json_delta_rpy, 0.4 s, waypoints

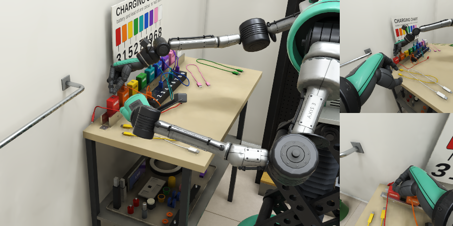R 674 122 116, 6 61 -79, 100 0 8, 0, tips 15 44 124, 16 53 126, 7 44 73, -10 40 66, -21 39 58. L 456 300 162, 7 -62 -78, -78 45 -43, 14, tips 15 -27 125, 15 -68 126, 7 -43 74, -10 -41 66, -21 -39 60. Base. Camera 17 1188 744, 33 -80 -50, -91 -40 4

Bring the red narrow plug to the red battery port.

{"right": {"position": {"x": 0.6, "y": 1.5, "z": -5.0}, "rotation": {"roll": 0.5, "pitch": 0.1, "yaw": 0.6}, "thumb": {"thumb_x": 6.0, "thumb_y": 39.0, "thumb_z": -23.0}, "index": {"index_x": 9.0, "index_y": -41.0, "index_z": -25.0}, "middle": {"middle_x": 0.0, "middle_y": 0.0, "middle_z": -5.3}, "ring": {"ring_x": 0.1, "ring_y": -0.1, "ring_z": -5.3}, "little": {"little_x": 0.2, "little_y": 1.2, "little_z": -4.1}}, "left": {"position": {"x": 0.7, "y": 0.0, "z": -0.4}, "thumb": {"thumb_x": 0.1, "thumb_y": 0.0, "thumb_z": 0.0}, "index": {"index_x": 0.0, "index_y": 0.2, "index_z": 0.0}, "middle": {"middle_x": 0.0, "middle_y": -0.1, "middle_z": 0.2}, "little": {"little_x": 0.3, "little_y": -0.1, "little_z": 0.1}}, "base": {"forward": 0.0, "left": 0.1, "turn_left": 0.0}}
